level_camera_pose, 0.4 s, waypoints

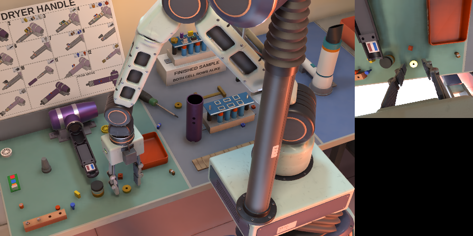R -141 1088 898, -1 100 0, 87 1 49, 53. Base. Camera 1125, 0 68 73, 100 0 0
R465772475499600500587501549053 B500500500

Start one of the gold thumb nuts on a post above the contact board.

R465775475499600501587500549036
